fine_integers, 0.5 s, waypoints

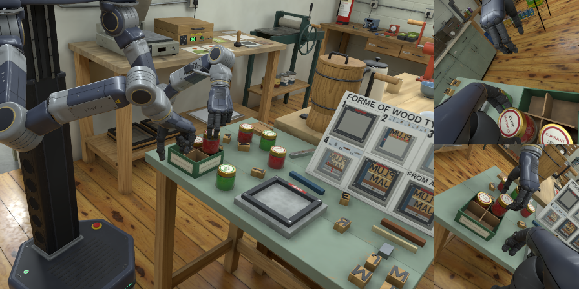R 543 -50 141, 0 0 -100, 22 98 0, 58, tips 15 10 125, 24 83 126, 6 84 126, -10 40 66, -21 39 60. L 530 160 125, 0 0 -100, -58 82 0, 46, tips 15 -16 124, 24 -78 125, 5 -78 125, -10 -43 56, -22 -42 51. Base. Camera 1062 -735 615, -44 77 -46, 84 53 10
54277,-5031,14081,3430,31199,13,5790,1507,1045,12463,2411,8289,12589,605,8381,12579,-971,4031,6589,-2124,3863,5992,52974,16038,12522,9484,-29939,62,4648,1481,-1641,12447,2354,-7787,12522,519,-7791,12504,-987,-4307,5558,-2164,-4160,5082,0,0,0

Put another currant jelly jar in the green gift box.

54279,-5011,14083,3419,31315,45,5756,1515,1055,12465,2409,8308,12589,601,8387,12575,-982,3933,6494,-2103,3860,6002,52805,15931,8322,9482,-29950,65,3211,1914,-6177,10746,2114,-5277,11918,522,-5398,11702,-1000,-4336,5540,-2123,-4159,5079,6,-24,0
